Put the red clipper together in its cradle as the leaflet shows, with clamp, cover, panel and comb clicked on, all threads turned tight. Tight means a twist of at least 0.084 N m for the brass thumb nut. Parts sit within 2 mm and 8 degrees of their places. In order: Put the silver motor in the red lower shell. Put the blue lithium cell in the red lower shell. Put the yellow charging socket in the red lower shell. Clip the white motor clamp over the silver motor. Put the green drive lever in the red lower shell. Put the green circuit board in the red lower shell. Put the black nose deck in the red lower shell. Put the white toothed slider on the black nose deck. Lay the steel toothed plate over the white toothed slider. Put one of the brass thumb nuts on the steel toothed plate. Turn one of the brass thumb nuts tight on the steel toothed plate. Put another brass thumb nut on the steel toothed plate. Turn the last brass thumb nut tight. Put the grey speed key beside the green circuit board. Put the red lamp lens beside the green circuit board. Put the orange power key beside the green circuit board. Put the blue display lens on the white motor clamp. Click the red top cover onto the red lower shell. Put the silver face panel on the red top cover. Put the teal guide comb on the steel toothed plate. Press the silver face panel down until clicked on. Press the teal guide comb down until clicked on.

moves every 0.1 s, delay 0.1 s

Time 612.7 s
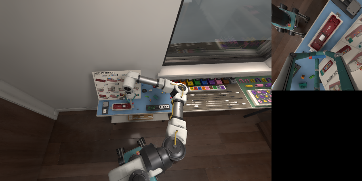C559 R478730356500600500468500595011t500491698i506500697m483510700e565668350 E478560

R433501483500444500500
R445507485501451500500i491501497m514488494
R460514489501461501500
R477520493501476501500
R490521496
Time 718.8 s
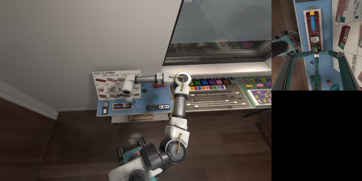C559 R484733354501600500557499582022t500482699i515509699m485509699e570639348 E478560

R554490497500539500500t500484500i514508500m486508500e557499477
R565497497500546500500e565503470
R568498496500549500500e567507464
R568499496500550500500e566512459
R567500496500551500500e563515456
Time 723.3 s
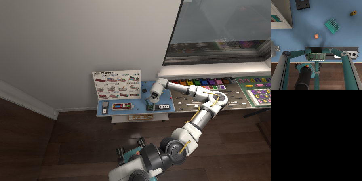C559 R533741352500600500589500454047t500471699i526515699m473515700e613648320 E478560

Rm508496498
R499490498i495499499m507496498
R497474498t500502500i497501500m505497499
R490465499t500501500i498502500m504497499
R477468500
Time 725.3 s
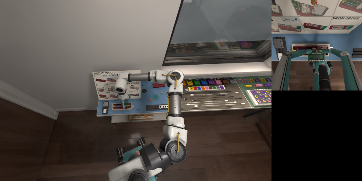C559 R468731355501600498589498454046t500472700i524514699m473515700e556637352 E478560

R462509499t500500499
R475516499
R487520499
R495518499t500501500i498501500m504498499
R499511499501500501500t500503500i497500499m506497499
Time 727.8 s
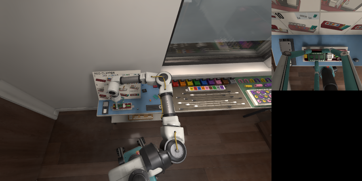C559 R455741355500600498589500454046t500472699i525514699m473515699e541643354 E478560

R499500499
R499501499m502499500
Ri500499500m500500501
Rt500499500i501501500m499501500
Rt500498500i502501500m499501500
Rt500497500i503502500m498501499
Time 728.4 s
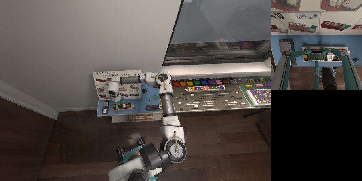C559 R455742355500600498589500454047t500471699i525514699m472516700e540644354 E478560

Rt500496500i504502500m497501499
Rt500493500i508505501m495503500
Rt500494500i509506500m497502500
hold
Rt500498500i506504500
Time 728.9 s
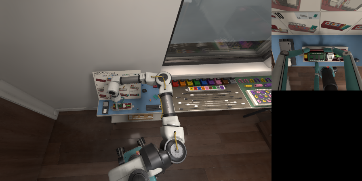C559 R455742355500600498589500454062t500463699i533519699m467518699e541644354 E478560

Rt500497500i502501500m498501500
R500497498i499500500
R500494498
R500491499m499501500
R499487499
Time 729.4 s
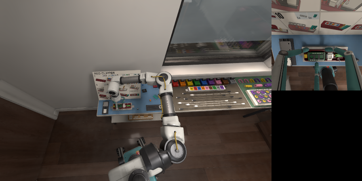C559 R455741355499600498589500454067t500460699i535521699m466519699e541643354 E478560

R499484499
R499485499
R500490499
hold
hold
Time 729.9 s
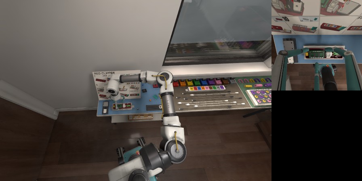C559 R455736355500600498589500454068t500460699i535521699m466520699e541641354 E478560

hold
R509490499500504500500t500503500i498499500m502499500e511492499
R521483499499509501500t500508500i493496500m507496500
R541483500499517502500t500512500i490494500m510494500
R557489499498524502500t500512500i490494500m510494500
R567495499498529502500t500512500i490494500m510494500
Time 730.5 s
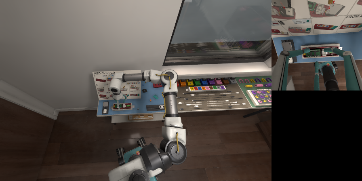C559 R462731354498600498584500446054t500468699i529517699m471517699e550637352 E478560

R570498499497531502500t500512500i491494500m510494500
R570500499496531502500t500505500i491494500m509495500e575506476
R570500499496530501500t500504500i497498500m504498500e575508470
R570499499496530501500i497498500m502499500e573508465
R570499498496531501500t500507498i494497498m507496497
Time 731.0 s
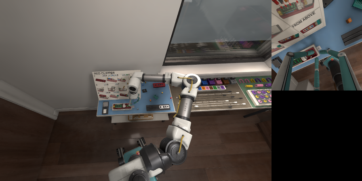C559 R494730355492600495549500413023t500482699i516509699m485509699e588639340 E478560

R570498499496531501500t500501500i499500500m501500500
R570499499495531501500t500505498i494497498m506496498
R570499499495530501500t500497501i502501501m497502501
R568499500494530501500m498501501
R558499506494530500500
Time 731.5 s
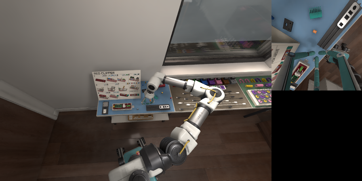C559 R521730355487599494509495401013t500487698i511507698m490506698e610645323 E478560

R543499516494530500500m498501501
R517499532494530500500e501499500
R495499546493530500500e482490523
R478499556493530500500e468485539
R471499561493531499500
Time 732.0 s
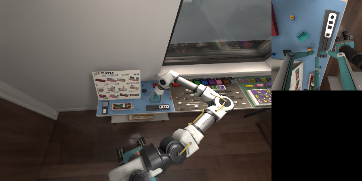C559 R534730367482598490461484409020t500484699i514508699m486508699e613647319 E478560

R469499562494531499500
R469500561494530500500
R469504557493530500500
R471511549493529500500
R475525531494526500500
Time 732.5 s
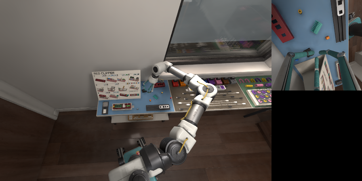C559 R522731392478597488425475438020t500484699i514508699m486508699e594645337 E478560

R481535514496520500500e478512515
R489529502498512500500
hold
hold
hold
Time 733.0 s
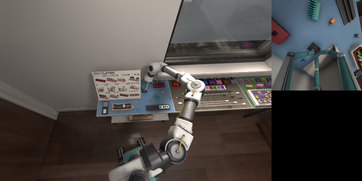C559 R515742398475596488414472458020t500484699i514508699m486508699e589647340 E478560

R500499498
hold
R499501498
R497506497
R496511497500501500500
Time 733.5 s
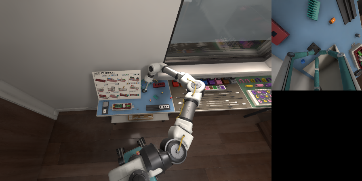C559 R515742398475596488414472458020t500484699i514508699m486508699e589648340 E478560

R496514497
R499512498
R501506499
R505502501i500500501
R510502502
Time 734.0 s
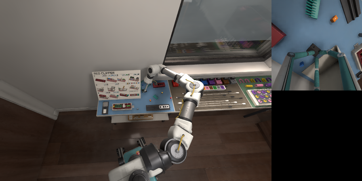C559 R515746398475596488413472459020t500484699i514509699m486508699e588649341 E478560

R516502503
R521502504t500498501i501497501
R523502504t500497501i502496501
R523502505t500496502i503494501
R520500504t500493502i505495501m498501500
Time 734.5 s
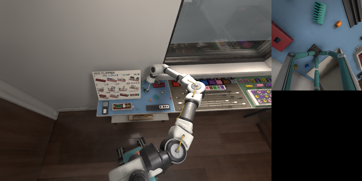C559 R521746400474596488413472459019t500486699i512512699m486508699e591650340 E478560

R514497502i506494501
R507491500t500492501i506495500
R502483499t500493501i505497500
R500481498i501501500
R499485498t500502500i498503500
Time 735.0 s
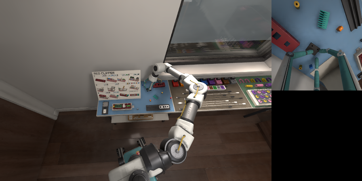C559 R525743401475596488413472459028t500477700i519506700m484509699e593650338 E478560

Rt500504499
Rt500504499
hold
Ri499500500
R500498499500503499500t500498500i502502500m498502500
R502496501500518491500t500492500i507504500m493504500
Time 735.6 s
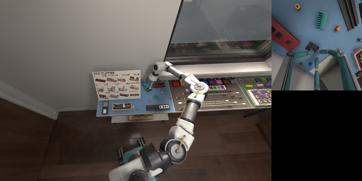C559 R525741401475596488413472459025t500481700i517509700m484509699e593648338 E478560

R504494503500535483500t500487500i511507500m488507500
R504498503502548478500t500483500i514508500m485508500
R502505502504550478500i511507500
R501506501504537485500e485494508
Re492502505
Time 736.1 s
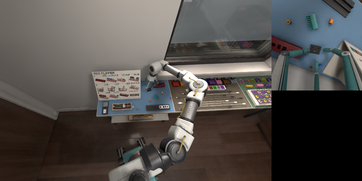C559 R528742403496600498401496511062t500462700i532518700m468518700e588642341 E478560

Rm499501500
hold
hold
hold
R500506499500500499500
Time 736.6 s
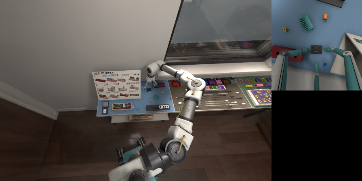C559 R529743404500600500402500521064t500462700i533519700m467519699e587643341 E478560

R501512499500501499500
R501515499
R501512499
hold
hold
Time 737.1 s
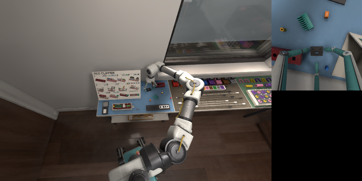C559 R529748404500600500402500522064t500462700i533519700m467519699e586645342 E478560

hold
R500500499501500500500t500503500i497498500m502499500
Rt500505500i495497500m504498500
Rt500505500
Rt500504500m504497500
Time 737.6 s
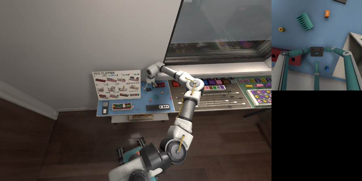C559 R529748404500600500402500522059t500465700i532518700m469518700e587645342 E478560

Ri497498499
R500500499t500506498i492495498m507496498
hold
R499498499t500506499i492495499m506497499
R499495499
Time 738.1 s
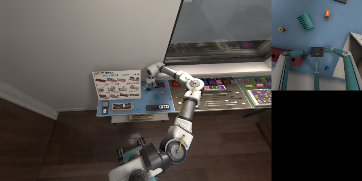C559 R529748404500600500402500522049t500469699i529518699m477513698e587645342 E478560

R499492499
R499488498i496493499
R500487498t500503499i498493499m498501500
R500487498t500502500i499494500m497502501
R499491499i499495500m496502501
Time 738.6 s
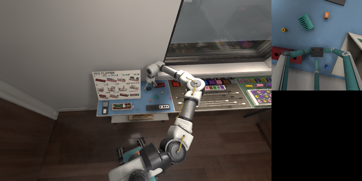C559 R529745404500600500402500522048t500468699i529518699m478513698e587644341 E478560

Rt500502500i499497500
Ri497497499
Ri497497499
hold
Rt500503499i497496499m501500500
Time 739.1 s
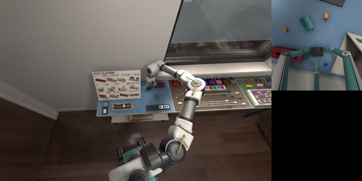C559 R529743404500600500402500522051t500468700i530517700m475514699e587643341 E478560

R499489498500492500500t500504499i496495499
R499474498500477500500m502499499
R501463495500461500500t500505499i494494498m503498499
R505463490500450500500
R510470482500444499500m501499500
R514480473499441499500i496494499
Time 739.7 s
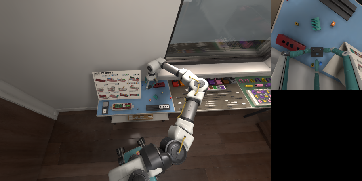C559 R530732402500600501403500476048t500468699i529517699m478513698e592641338 E478560

R517488466499440499500t500504499i497495499m499501500
R519494461499439499500t500503500m498501501
R514497461499439500500i498496500
R506498463499440500500i496495499m499500500
R492498466499440500500t500504499
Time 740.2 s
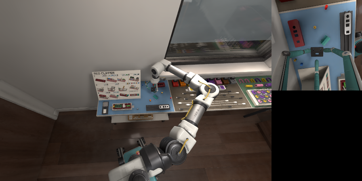C559 R536729389501600500450500413050t500468699i530517699m476514699e602642331 E478560

R479499470499440499500t500503499i497496499
R467499473499439499500t500502499m498501500
R460499476499440499500m499501500
R458499476499440500500t500505500i494494499m502499500
R457498477499440500500t500506499m503498499
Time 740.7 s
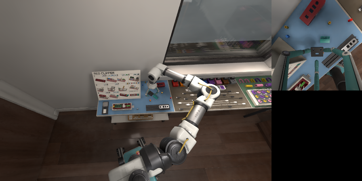C559 R526729376502600500545499411051t500468699i530517699m475514698e600643333 E478560

R457499476499440500500i493494498m504498499
R456498477499440500500i494494499m501500500
R457499477498440501500t500503500i496495499m499501501
R457499477498440501500t500502500i497495499m497502501
R457499477498440501500i498496500m497502501
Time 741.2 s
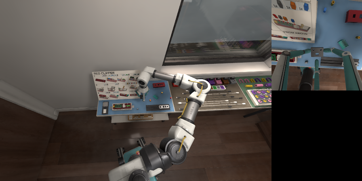C559 R508729367502600500598498479049t500469699i529518700m477513698e588643341 E478560

R456499477499439500500t500502500e463476516
R457499476499439500500i498497500m498501501e461473515
R457498477499440500500m498501500
R461501478498445500500t500502499i498498499
R467504482498452501500
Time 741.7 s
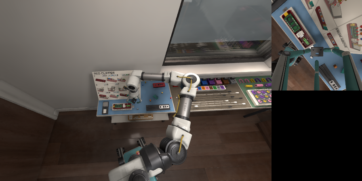C559 R490729357503600500577498564052t500468700i530517700m474515699e571636347 E478560

R476510487499465501500
R487516492t500504499i494495498m504498499
R494516496t500506499i492494498m505497499
R499511498m505497499
hold
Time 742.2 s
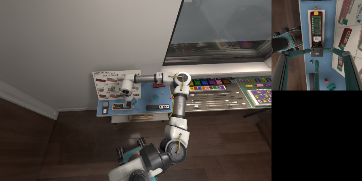C559 R482734353503600499547499588049t500469699i529518699m477513698e566639350 E478560

Ri495493499
Rt500504499i497494499m498501500
R499499498500499500500t500503500i498494500m497502501
Rt500502500i499495500m496502501
hold
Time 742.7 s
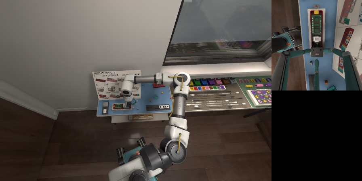C559 R482735353502600499547499588050t500469699i530518700m476514699e566639350 E478560

Ri497496499m499500500
R498499499i496496499
R497499499500499499500t500504499i494495498m502499499
R498501499
R499502499i494495499
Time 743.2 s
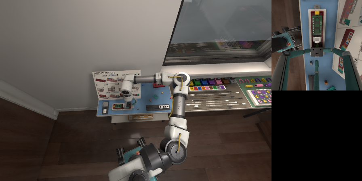C559 R481735353503600499546499589050t500468699i529517699m476514698e565639350 E478560

R500503499t500506499i494494499m502499500
R500502499m502499500
R499501498
Rt500504499i496494499m500500501
Rt500503499i497494499m498501500
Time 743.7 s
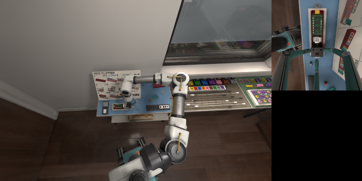C559 R481736353503600499545499589048t500469699i529518699m478513698e565640350 E478560

Rt500502500i498495500m497502501
Ri498496499m497502500
hold
R500500499i496495499m501500500
R500502499t500504499m501499500
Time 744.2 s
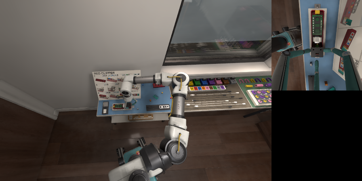C559 R481736353503600499545499589051t500468700i530518699m475515699e565640350 E478560

R500504499t500505499i495494499m503498500
R499505499m501499500
R499506499t500503499i497495499
R499506499i498496499m498501500
Rt500501500i499498500m499501500
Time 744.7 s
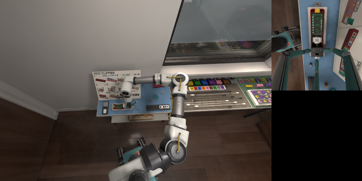C559 R481739353503600499545499589049t500469699i530518699m477513699e564641350 E478560

R500502499t500500501i499500500m501500500
Rt500499500i501500500m501500500
Rt500499500i501501500m499500500
Rt500498500i502501500m497501500
Rt500497500i503501500m496502500
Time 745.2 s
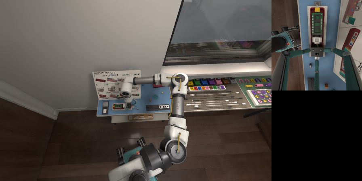C559 R482740353503600499545499589053t500467700i531519700m476514699e564642350 E478560

Rt500492500i507503500m490506500
Ri505502500m490506501
Ri502501500
hold
R499498498t500497500i501501500m497502500
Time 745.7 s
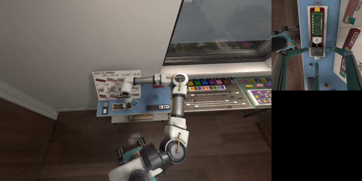C559 R482740353503600499545499589070t500459700i536521700m465520700e564642350 E478560

R499497499
R499494499t500498500e502495499
R499491499i501500500
R499487498
R499484498
R499485499
